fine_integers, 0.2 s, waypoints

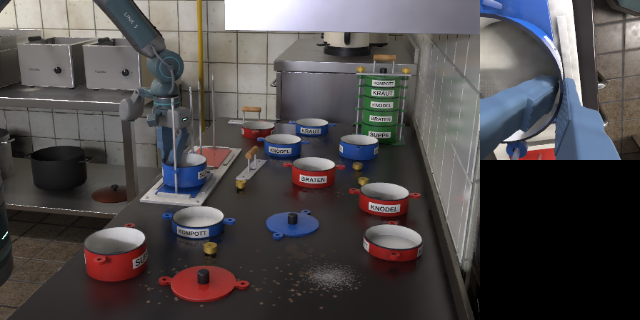R 489 279 52, -1 0 -100, -86 50 0, 4. Base. Camera 843 -1022 505, -13 94 -32, 99 13 0
48876,27908,5216,15644,-27169,-28,387,0,0,0

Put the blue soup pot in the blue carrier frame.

48866,27918,4519,15784,-27158,53,0,-34,-92,1
